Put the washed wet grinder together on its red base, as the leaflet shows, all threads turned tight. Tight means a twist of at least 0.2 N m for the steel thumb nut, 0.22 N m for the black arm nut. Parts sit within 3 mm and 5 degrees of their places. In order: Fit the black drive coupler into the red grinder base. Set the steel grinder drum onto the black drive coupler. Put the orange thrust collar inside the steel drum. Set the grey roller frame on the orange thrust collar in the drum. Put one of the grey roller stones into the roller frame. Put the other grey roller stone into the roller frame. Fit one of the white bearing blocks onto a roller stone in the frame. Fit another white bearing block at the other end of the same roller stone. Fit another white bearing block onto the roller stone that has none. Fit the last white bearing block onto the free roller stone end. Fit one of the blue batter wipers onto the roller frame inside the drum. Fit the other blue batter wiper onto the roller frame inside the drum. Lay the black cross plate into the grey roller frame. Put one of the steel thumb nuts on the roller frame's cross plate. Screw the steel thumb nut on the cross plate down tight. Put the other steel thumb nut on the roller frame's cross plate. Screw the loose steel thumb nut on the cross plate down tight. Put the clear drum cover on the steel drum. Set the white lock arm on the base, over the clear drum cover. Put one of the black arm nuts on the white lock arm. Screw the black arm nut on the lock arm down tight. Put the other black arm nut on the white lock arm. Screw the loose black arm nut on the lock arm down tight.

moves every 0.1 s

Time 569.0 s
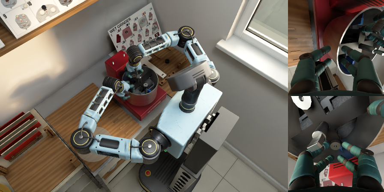C558 R481772459494598518405500469028t519478630i519522631m481513628r481486628e554721482 L475774427530588536557453567024t519520631i519480631m481480631r481520631e435726334

Rt500499501m500510503r500491503
Rm500507502r500493502
Rm500505501
Rm500503501r500497501
hold
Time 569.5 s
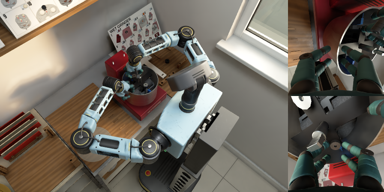C558 R481772459494598518405500469029t519477631i519522631m481523631r481477631e554721482 L475774427530588536557453567024t519520631i519480631m481480631r481520631e435726334

hold
L501500499
Ri500501500
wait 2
R503486501
R506475505499498499500t500497500i500503500m500503500r500497500 L500498499
R517470518498494498500 L500486498499499500500
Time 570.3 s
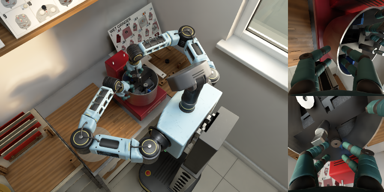C558 R482769459494598518405500468031t519477631i519524631m481523631r481477631e554720482 L475774427530588536557453567024t519520631i519480631m481480631r481520631e435726334

R529475533497490497500t500494500i500505500m500506500r500494500 L497474494498496499500t500502500i500498500m500498500r500502500
R540484545496487496500m500504500 L486473480493487498500
R545492551495485496500t500495500i500505500m500505500r500495500 L473480465487477497500t500503500i500497500m500496500r500504500
R546498553495483495500i500504500m500504500r500496500e551505506 L461490452482468496500
